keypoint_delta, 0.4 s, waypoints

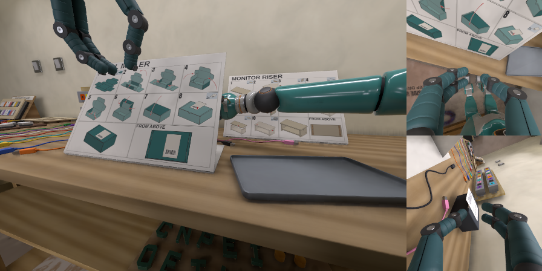R -7 25 536, -82 15 55, 1 -96 28, 26, tips 0 -22 146, 12 21 147, -12 21 146. L -130 -63 224, 14 97 18, 99 -14 -3, 21, tips 0 20 145, 12 -19 147, -12 -19 146. Base. Head -3 13. Camera 136, 0 23 97, 100 0 0

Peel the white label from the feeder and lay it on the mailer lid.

R422527521520497529524506527i500499500m500500500 L500500500505499500496501500t500499500i500499500m500500500
